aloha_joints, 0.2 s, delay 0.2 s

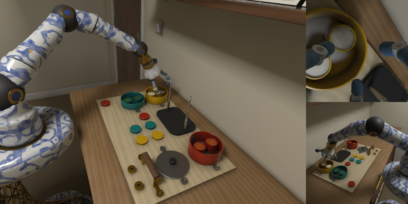R joints -44 54 -45 82 45 31 58, 703 147 102, 49 -5 -87, 29 -93 22, 68, tips 0 -42 147, 36 21 146, -37 21 147. Torso joints 581. Base. Camera 242 -639 589, 39 74 -54, 90 -44 5
[-0.772, 0.949, -0.784, 1.437, 0.780, 0.540, 1.010, 0.48, 0.000, -0.042, 0.147, 0.036, 0.021, 0.146, -0.037, 0.021, 0.147, 0.581, 0.000, 0.000, 0.000]

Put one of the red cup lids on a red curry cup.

[-0.773, 0.851, -0.876, 1.585, 0.762, 0.750, 1.111, 0.48, 0.000, -0.043, 0.147, 0.036, 0.020, 0.146, -0.038, 0.022, 0.147, 0.581, 0.000, 0.000, 0.000]
